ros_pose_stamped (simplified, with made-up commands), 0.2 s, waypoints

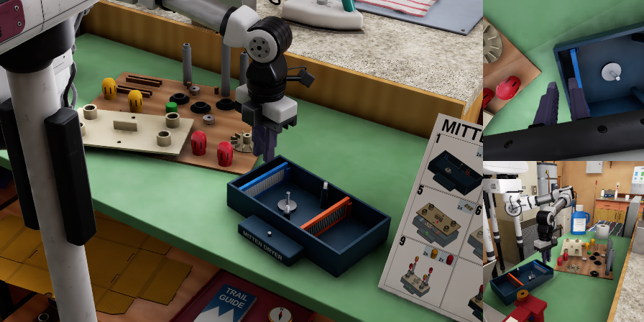R 594 -212 83, 0 0 -100, -34 -94 0, 16. Base. Camera -363 -627 768, 75 36 -56, 45 -90 2
pose: {position: {x: 0.5940, y: -0.2121, z: 0.0831}, orientation: {x: 0.985, y: -0.172, z: 0.002, w: 0.001}}
gripper: {position: 0.0157}
base: {forward: 0.0000, left: 0.0000, turn_left: 0.000}

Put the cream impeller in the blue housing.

pose: {position: {x: 0.6385, y: -0.1781, z: 0.0879}, orientation: {x: 0.984, y: -0.179, z: 0.002, w: 0.000}}
base: {forward: -0.0001, left: 0.0001, turn_left: 0.000}
